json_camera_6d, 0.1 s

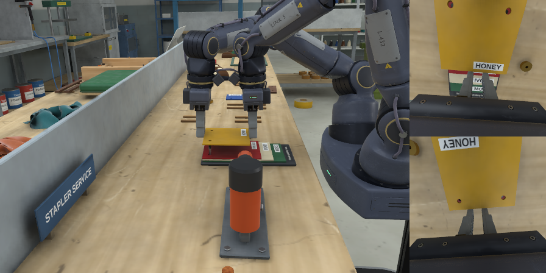R -11 -14 994, -1 94 34, -7 34 -94, 16. L 126 -12 984, 6 94 33, 7 -34 94, 17. Base. Camera 388, -2 -94 -34
{"right": {"position": [-0.011, -0.014, 0.994], "rotation": [0.998, 0.029, -0.061, -0.067, 0.340, -0.938], "gripper": 0.016}, "left": {"position": [0.126, -0.012, 0.984], "rotation": [-0.996, 0.034, 0.081, 0.065, -0.337, 0.939], "gripper": 0.017}, "base": [0.000, 0.000, 0.000]}

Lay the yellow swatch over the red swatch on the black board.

{"right": {"position": [-0.003, -0.008, 0.995], "rotation": [0.998, 0.001, -0.063, -0.060, 0.341, -0.938], "gripper": 0.015}, "left": {"position": [0.117, -0.009, 0.986], "rotation": [-0.998, 0.006, 0.065, 0.059, -0.341, 0.938], "gripper": 0.016}, "base": [0.000, 0.000, 0.000]}
